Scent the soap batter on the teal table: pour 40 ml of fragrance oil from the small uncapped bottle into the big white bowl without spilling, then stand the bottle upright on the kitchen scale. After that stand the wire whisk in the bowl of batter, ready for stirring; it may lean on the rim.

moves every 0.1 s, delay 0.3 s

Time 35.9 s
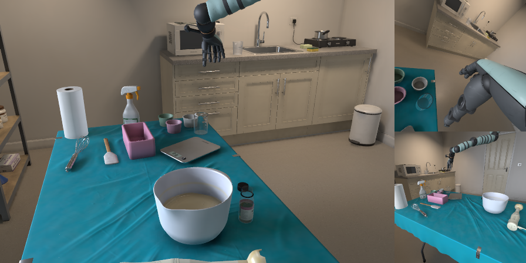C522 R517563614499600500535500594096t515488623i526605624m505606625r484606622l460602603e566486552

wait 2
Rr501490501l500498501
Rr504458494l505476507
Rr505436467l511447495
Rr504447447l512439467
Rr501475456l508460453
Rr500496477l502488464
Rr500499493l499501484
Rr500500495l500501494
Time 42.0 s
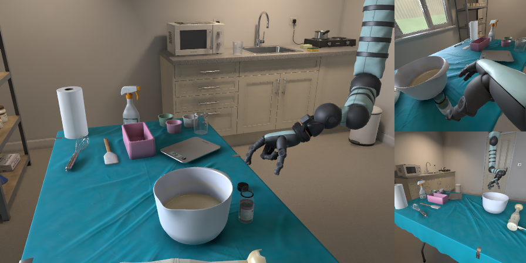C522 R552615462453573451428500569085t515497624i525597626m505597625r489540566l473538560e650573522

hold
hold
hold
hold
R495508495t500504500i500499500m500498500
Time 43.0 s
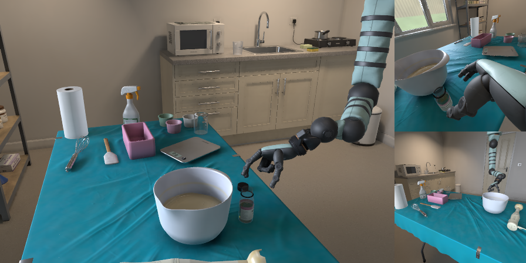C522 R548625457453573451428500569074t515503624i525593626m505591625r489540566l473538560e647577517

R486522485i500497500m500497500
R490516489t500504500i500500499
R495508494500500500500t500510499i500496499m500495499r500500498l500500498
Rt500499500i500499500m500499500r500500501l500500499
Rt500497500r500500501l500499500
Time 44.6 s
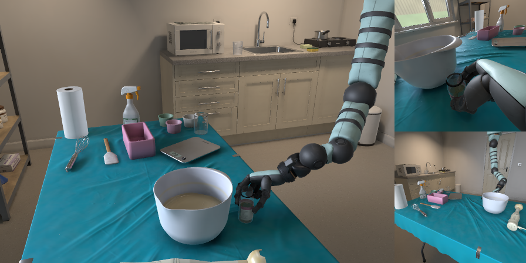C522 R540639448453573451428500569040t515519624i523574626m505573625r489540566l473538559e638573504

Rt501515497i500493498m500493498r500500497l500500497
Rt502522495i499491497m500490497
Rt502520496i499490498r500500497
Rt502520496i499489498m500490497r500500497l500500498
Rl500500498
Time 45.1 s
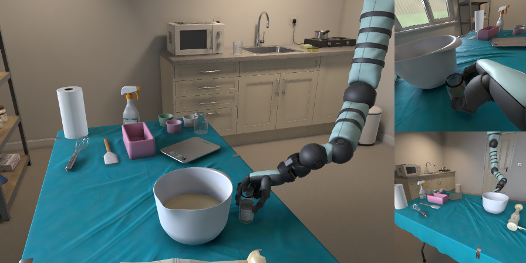C522 R540639448453573451428500569037t515520624i523572625m505572625r489540565l473538558e638573504

Rr500500497l500500498
Rr500500497l500500498
R500498500
R502489500r500501497l500501498
R504478500
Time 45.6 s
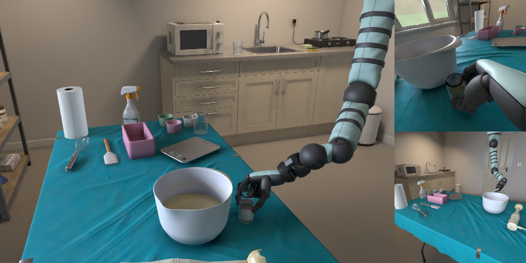C522 R540639448453573451428500569036t515520624i523571625m505571625r489540560l473538555e638573504

R507465499
R508455499t502520495r500501499l500501499
R507450499500499501500
R503449499502498501500
R493449499505494502500r500501499l500501499
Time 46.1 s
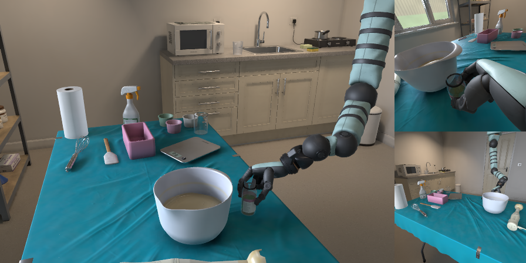C522 R542627448453573451428500569036t515520624i523571625m505571625r488541557l473539552e641575508

R482451499509489504500
R469458501513485505500
R461464501515482506500
R457471501516481507500
R456478501517480507500
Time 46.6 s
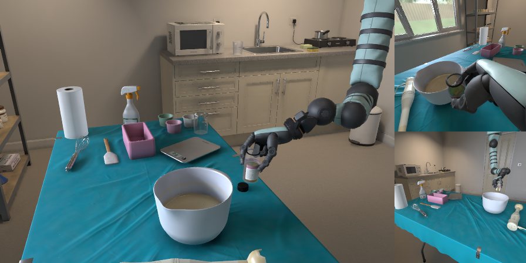C522 R539600448456576453420490559036t515520624i523571625m505571625r488543556l472540551e638574506

R455485501517479508500
R456494502517479508500
R457503501517480507500
R456510500516480507500
R457516500516480507500
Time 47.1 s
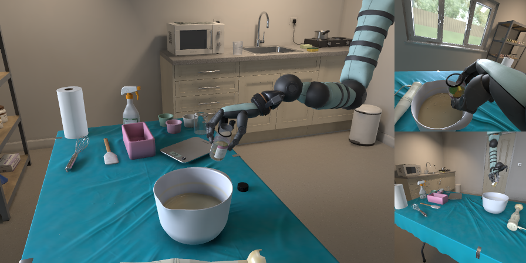C522 R515588449462585464408466519036t515520624i523571625m505571625r488543556l472540551e625571506

R460520501517481507500
R468518500516484509500
R476515500515488511500
R486514499514493512500
R491510498513496513500
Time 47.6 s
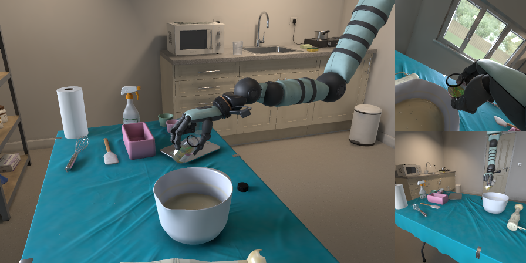C522 R494594450462590477413457476036t515520624i523571625m505571625r488543556l472540551e611565507

R496509499512498513500
R498506500511499513500
R500505500509500511500
R500504500506500508500
R499502500503500505500
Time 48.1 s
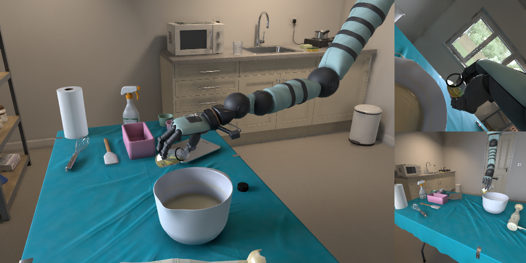C522 R485600451442581496430448452036t515520624i523571625m505571625r488543556l472540551e606561504

R500501500
hold
hold
R500501499503500503500
R501502499506500506500
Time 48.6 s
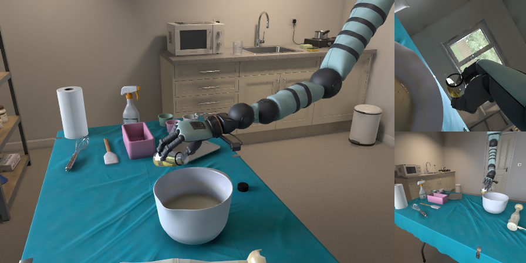C522 R484601451434575503436445447036t515520624i523571625m505571625r488543556l472540551e607562503

R502503498506500507500
R501503499505501507500
R501502499505501507500
R501501498506500507500
R501500498505500506500
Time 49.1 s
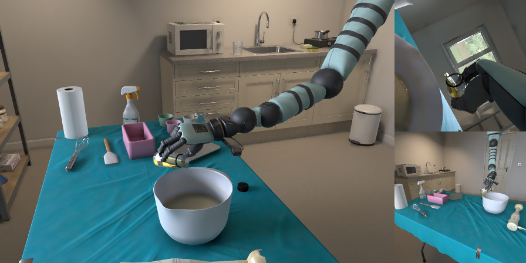C522 R485602451428569508440444443036t515520624i523571625m505571625r488543556l472540551e608561502

R501500499504500506500
R501499499504500505500
R501500499504500504500
R501500498503500504500
R501500499502500503500
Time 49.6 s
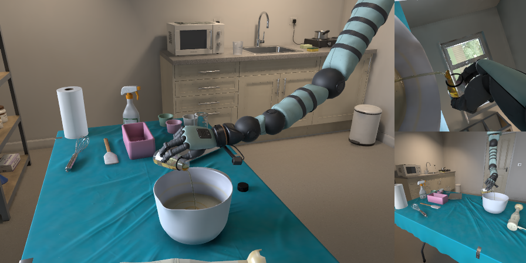C522 R485602451420558514447442438036t515520624i523571625m505571625r488543556l472540551e608561500

hold
R499500500501500501500
hold
hold
hold
